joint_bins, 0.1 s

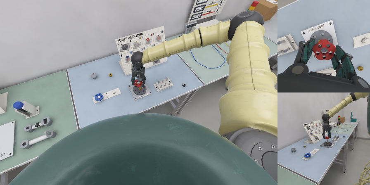R joints 91 39 61 112 79 63 -82, 634 -121 111, 0 0 -100, 39 92 0, 63. Torso joints 847. Base. Head -12 59. Camera 116 -16 859, 50 -10 -86, -21 -98 0

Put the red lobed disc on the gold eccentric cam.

126 128 126 126 126 125 128 122 128 128 128 128 128 128
